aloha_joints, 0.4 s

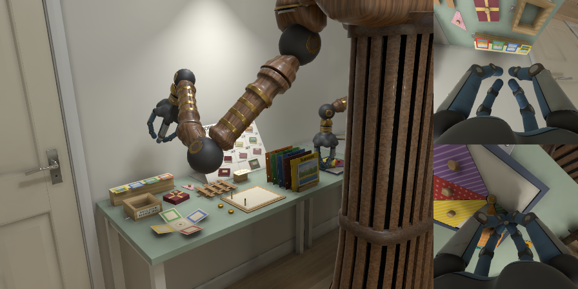R joints 67 74 -127 115 57 -66 -23, 491 -311 30, 1 1 -100, 10 99 1, 8, tips 0 -13 178, 15 -1 180, 0 14 179, -13 0 178. L joints 90 46 -79 127 31 -100 -12, 600 540 300, 46 26 -85, -83 46 -31, 24, tips 0 22 179, 22 0 179, 0 -22 179, -21 0 179. Torso joints 469. Camera -760 1005 646, 85 -46 -27, -49 -87 -5
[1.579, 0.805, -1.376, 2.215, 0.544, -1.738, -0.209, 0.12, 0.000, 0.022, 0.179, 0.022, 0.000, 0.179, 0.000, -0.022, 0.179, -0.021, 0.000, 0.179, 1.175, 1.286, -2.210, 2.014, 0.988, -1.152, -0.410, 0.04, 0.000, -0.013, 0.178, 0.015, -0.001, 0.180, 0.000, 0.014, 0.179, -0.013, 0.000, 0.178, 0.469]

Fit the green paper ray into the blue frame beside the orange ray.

[1.580, 0.805, -1.376, 2.216, 0.545, -1.739, -0.209, 0.12, 0.000, 0.022, 0.179, 0.022, 0.000, 0.179, 0.000, -0.022, 0.179, -0.022, 0.000, 0.179, 1.176, 1.293, -2.203, 2.023, 0.999, -1.159, -0.409, 0.00, -0.002, 0.000, 0.170, 0.002, -0.001, 0.173, -0.004, -0.007, 0.165, 0.003, 0.003, 0.169, 0.469]
